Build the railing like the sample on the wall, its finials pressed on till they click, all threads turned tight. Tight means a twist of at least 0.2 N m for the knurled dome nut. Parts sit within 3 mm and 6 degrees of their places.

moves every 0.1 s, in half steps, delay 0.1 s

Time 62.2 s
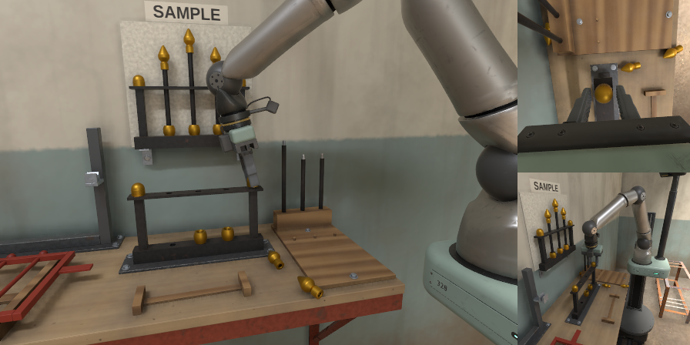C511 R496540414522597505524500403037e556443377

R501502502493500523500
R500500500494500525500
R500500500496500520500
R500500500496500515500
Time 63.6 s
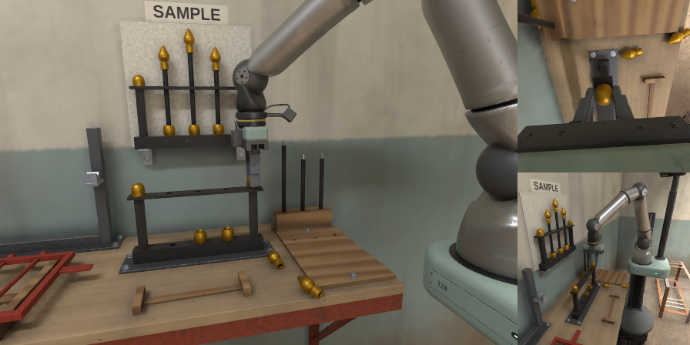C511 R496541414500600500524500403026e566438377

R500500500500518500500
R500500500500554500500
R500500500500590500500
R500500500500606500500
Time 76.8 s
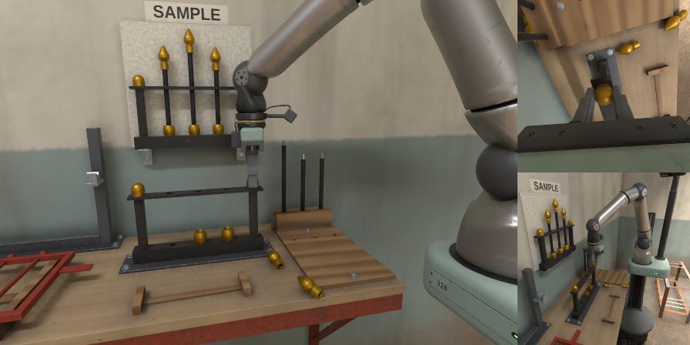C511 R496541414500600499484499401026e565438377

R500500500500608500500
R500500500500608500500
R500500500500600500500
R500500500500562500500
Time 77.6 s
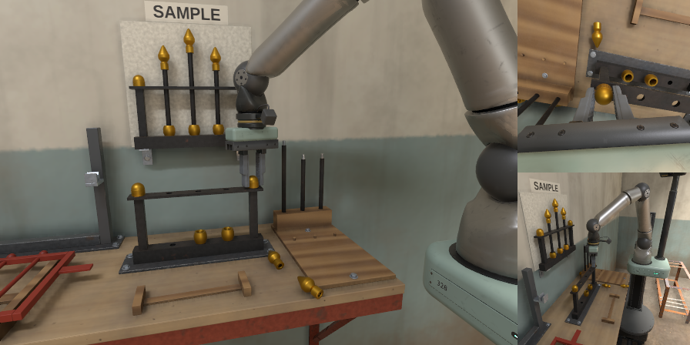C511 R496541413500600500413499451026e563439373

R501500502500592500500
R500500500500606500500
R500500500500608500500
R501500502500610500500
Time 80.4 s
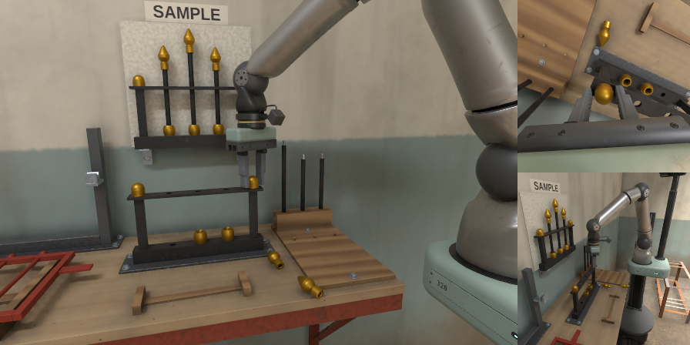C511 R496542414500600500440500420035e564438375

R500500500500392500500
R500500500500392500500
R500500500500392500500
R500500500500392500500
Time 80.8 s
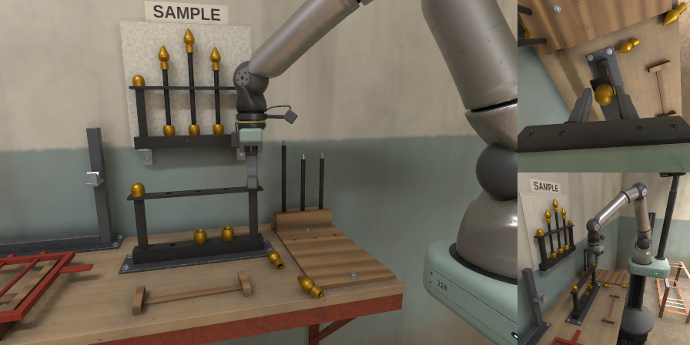C511 R496542414500600500519500402035e566438378

R500500500500392500500
R500500500500392500500
R500500500500392500500
R500500500500392500500
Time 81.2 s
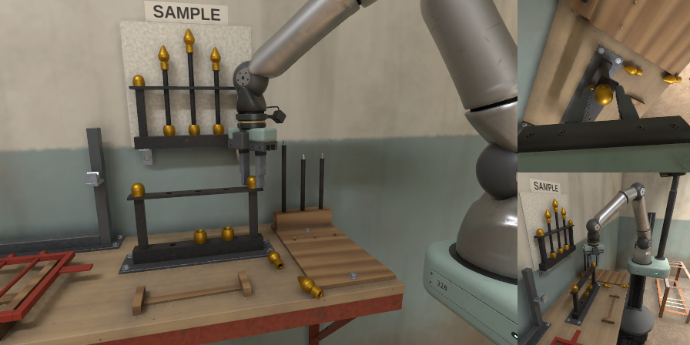C511 R496542414500600500585500448035e568438382

R500500500500392500500
R500500500500392500500
R500500500500392500500
R501500502500392500500
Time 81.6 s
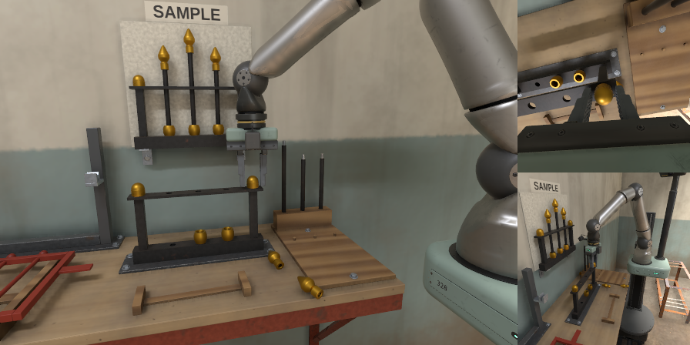C511 R496542414500600500596500528035e569438385

R500500500500400500500
R500500500500438500500
hold
hold
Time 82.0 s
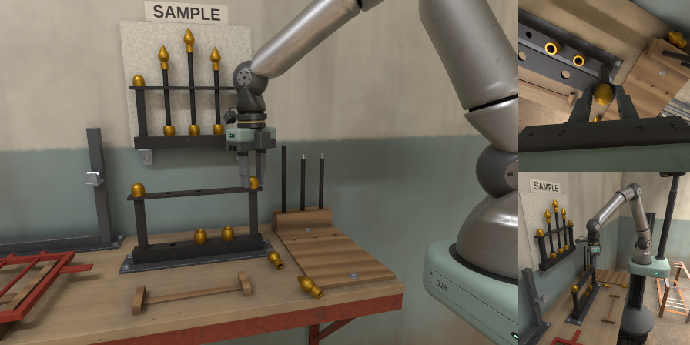C511 R496542414500600500572500569035e570438387

hold
R500500500500524500465
R500500500500550500500
R500500500500576500500
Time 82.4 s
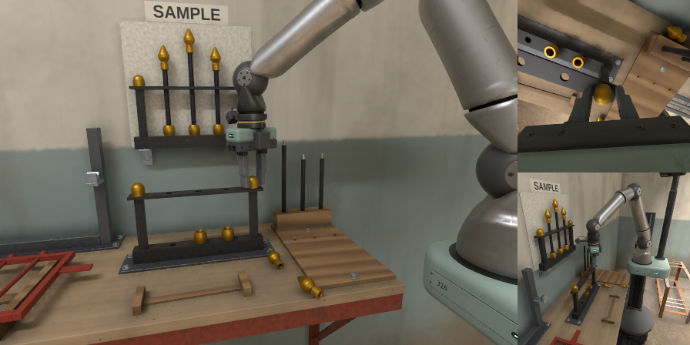C511 R496542414500600500584500555026e569438386

R500500500500598500500
R500500500500608500500
R500500500500608500500
R500500500500608500500
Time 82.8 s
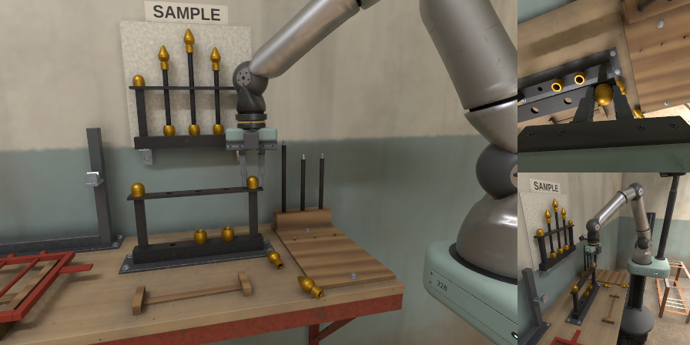C511 R496542414500600500598500480026e568438383

R500500500500608500500
R500500500500608500500
R500500500500608500500
R500500500500608500500
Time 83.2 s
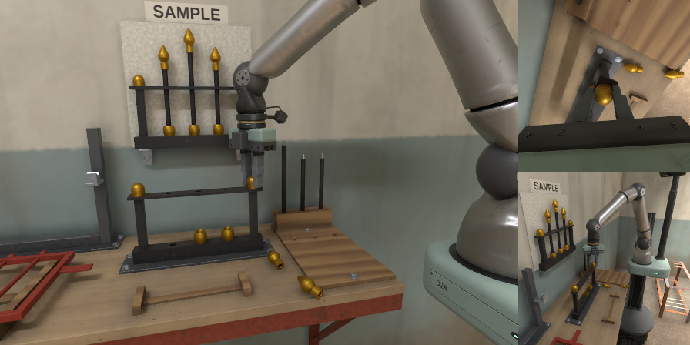C511 R496542414500600500551500414026e567438380

R500500500500608500500
R500500500500608500500
R500500500500608500500
R500500500500608500500
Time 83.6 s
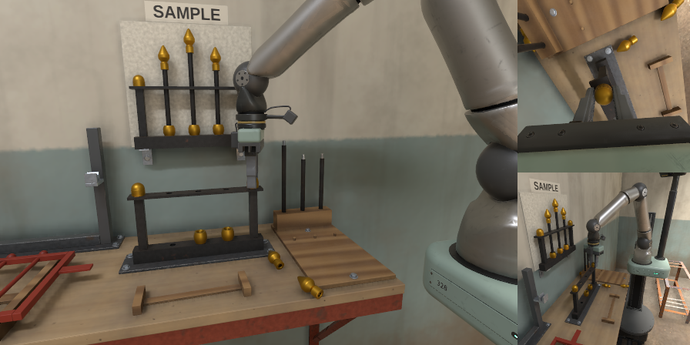C511 R496542414500600500471500404026e565438376

R500500500500610500500
R500500500500608500500
R500500500500608500500
R500500500500608500500
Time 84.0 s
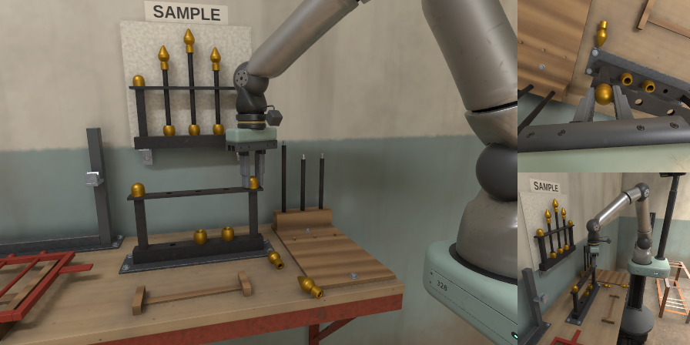C511 R496542414500600500410500457026e563439372

R500500500500608500500
R500500500500608500500
R500500500500608500500
R500500500500610500500
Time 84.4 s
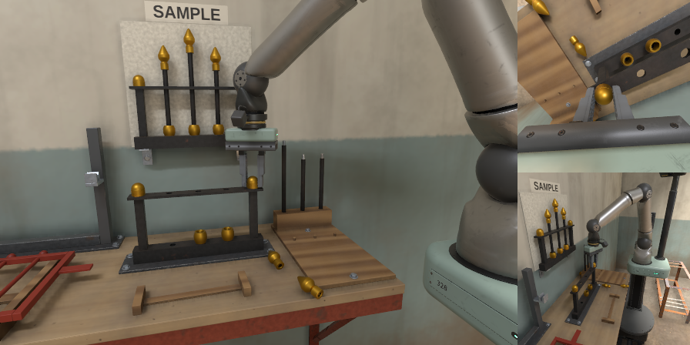C511 R496542414500600500407500537026e561440368

R500500500500606500500
R500500500500462500500
hold
hold
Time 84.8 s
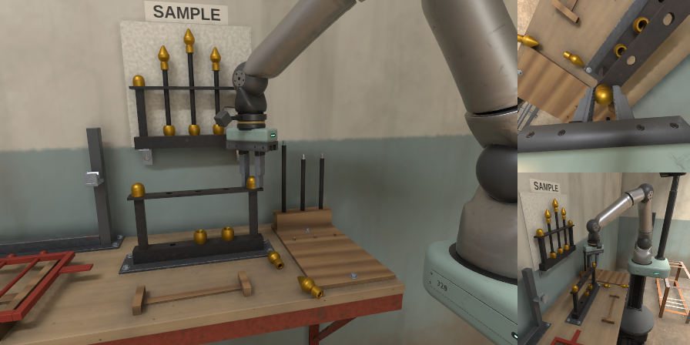C511 R496542413500600500410500543026e561440368

hold
hold
R500500500500512500500
R500500500500528500500
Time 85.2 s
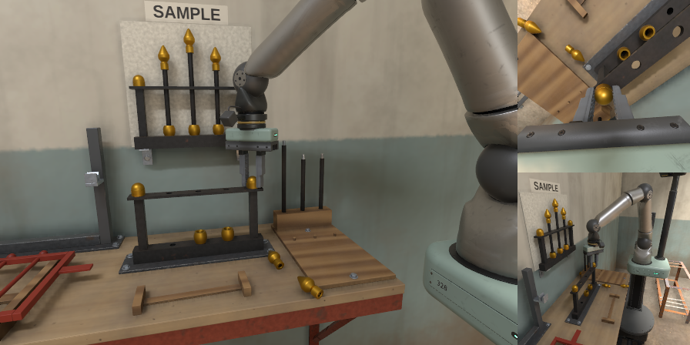C511 R496542414500600500410500544026e561440368

R500500500500534500500
R500500500500532500500
R501500502500526500500
R500500500500520500500
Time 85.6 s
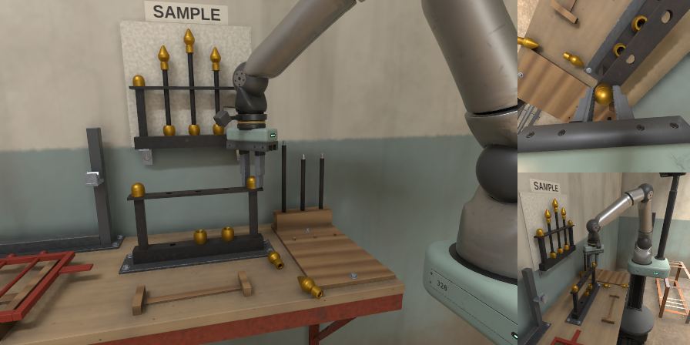C511 R496542414500600500421500562027e560440367

R500500500500514500500
R500500500500510500500
hold
hold
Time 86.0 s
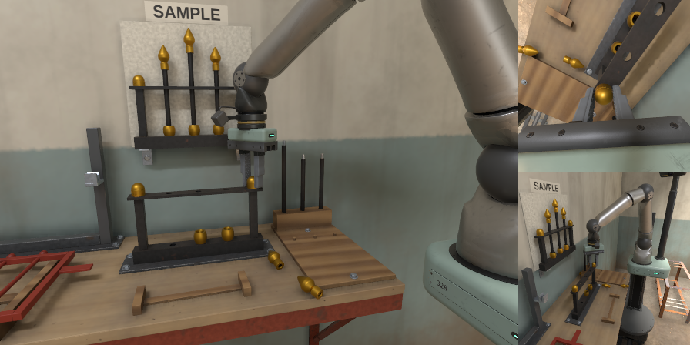C511 R496542414500600500425500566026e560440366

R500500500500502500513
hold
hold
hold
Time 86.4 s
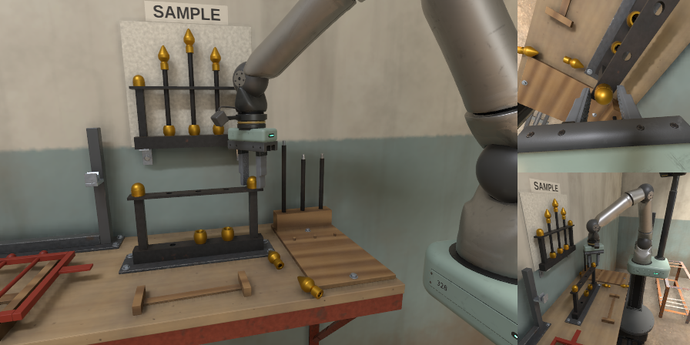C511 R496542414500600500426500567039e560440366

R500496500
R500472500
R504446500500500500488
R525446506500494500500
R547460511500484500500
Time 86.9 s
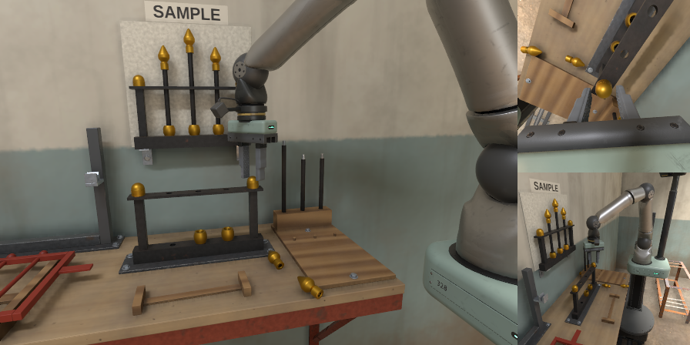C511 R497534414500600500425500567027e566437366

R570472518500476500500
R586478524500472500500
R589482534499470498500
R582484543499468498500
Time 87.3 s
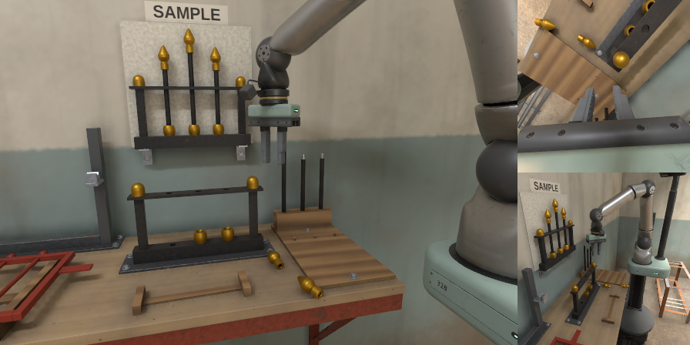C511 R513528418500600500414500551027e581432369

R574486556501466497500
R571486566501466497500
R561486573500466500500
R555488576500466500500
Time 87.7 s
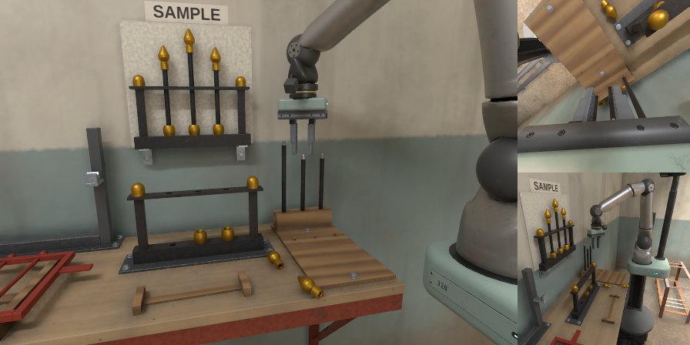C511 R529525431500600500404500528027e588431372

R552490575499470498500
R545494569499476498500
R533504553502482499500
R521514532502488499500
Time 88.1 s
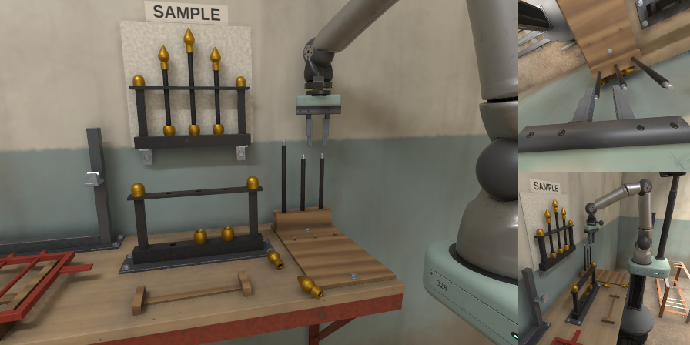C511 R540523447501600500400501507027e585432376

R511510515500494500500
hold
hold
hold
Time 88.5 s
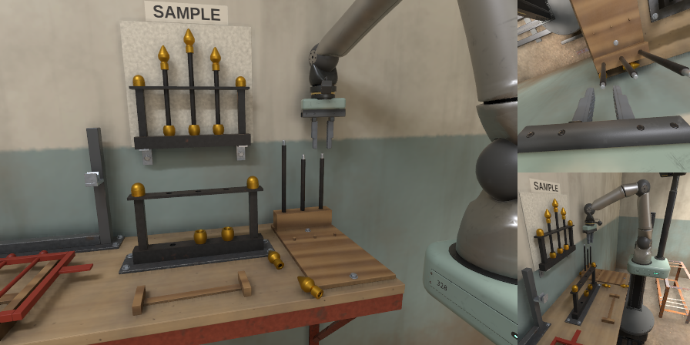C511 R543525450501600500400501503027e584432377

R500530500
R500558500
R499560498
R501544497
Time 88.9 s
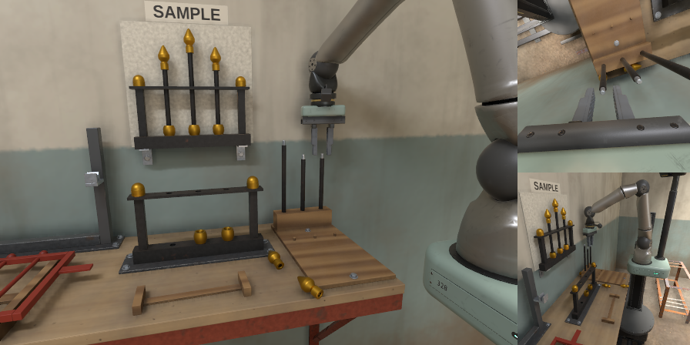C511 R542533450501600500400501503027e579433379

R502524499
R500510500
R500504500
hold
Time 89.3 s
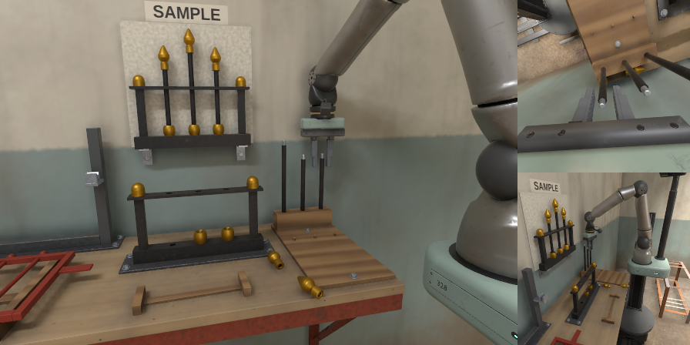C511 R543538450501600500400501503027e577434379

hold
R500498500501500502473
hold
R502500499500500500500
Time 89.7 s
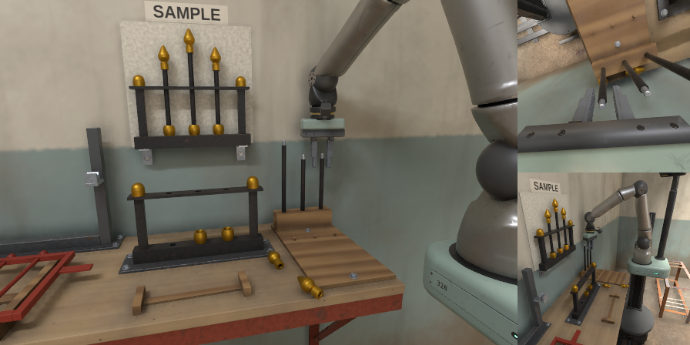C511 R543538450500600500400500503011e578434379

R500500500
R500498500
R500480500
R500458500
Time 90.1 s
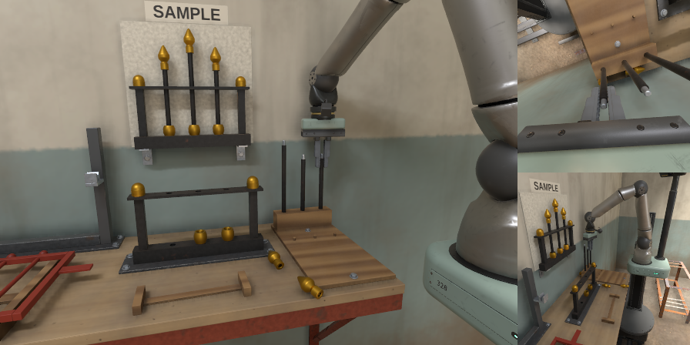C511 R543536450500600500400500503011e579434379

R500436500
R497422497500498500500
R484424481500492500500
R469432462500486500500
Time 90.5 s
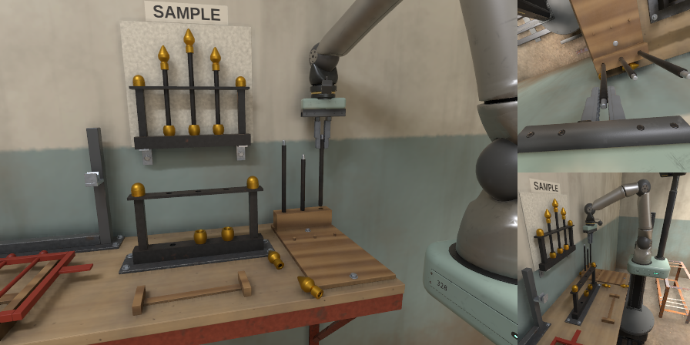C511 R541521448500600500400500500011e586431376

R458436447500482500500
R452438439500478500500
R447440434500476500500
R445442435498474501500
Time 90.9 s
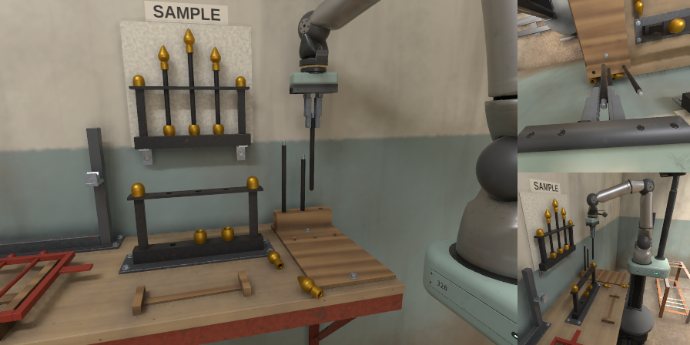C511 R531507435501600501401501484011e594430372

R444444436498472501500
R438446438500472500500
R431450442500472500500
R425456447500472500500
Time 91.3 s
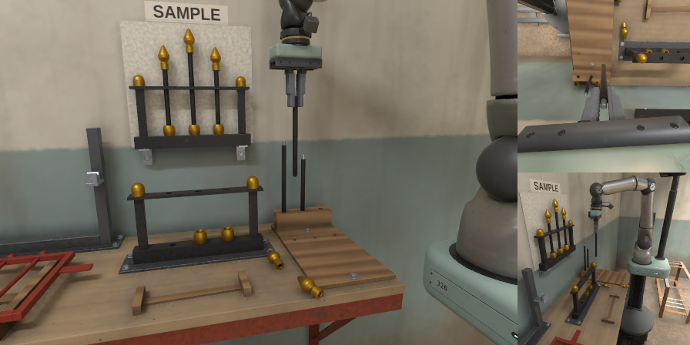C511 R517495421500600500407501463011e592430370

R417464455500472500500
R410472463498472501500
R403486472498474501500
R400498480501476502500
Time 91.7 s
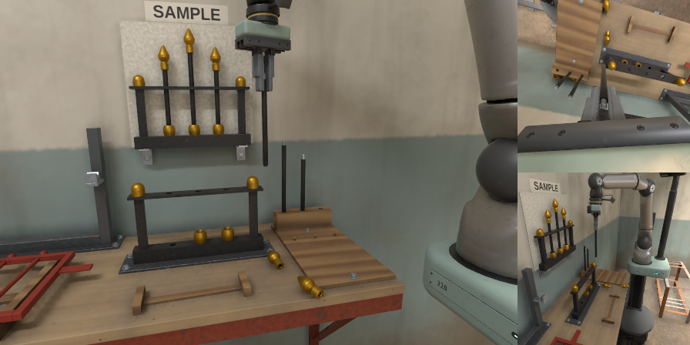C511 R497489413500600500417500444011e576433369

R407514486501478502500
R422530488501480502500
R454540495500486500500
R484542499500490500500
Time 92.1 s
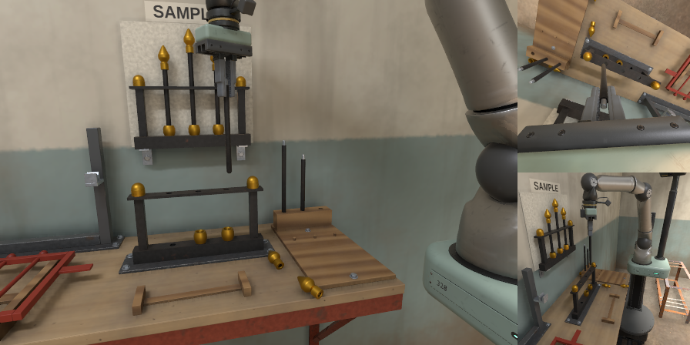C511 R481494410500600500426500433011e562439370

R500528500
hold
hold
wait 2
R503506501500498500500
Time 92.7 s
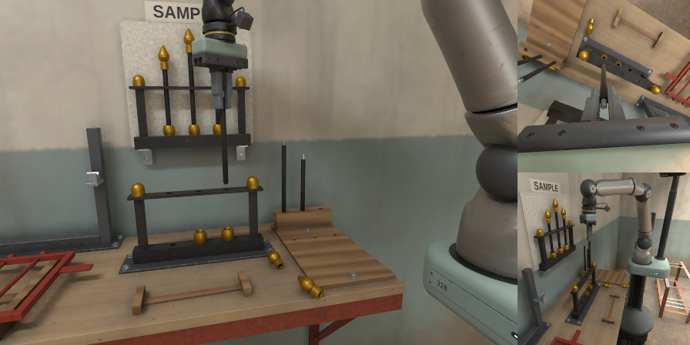C511 R481498410500600500427500431011e562439370

R503514501
R502520499501498502500
R502522499
R500516500
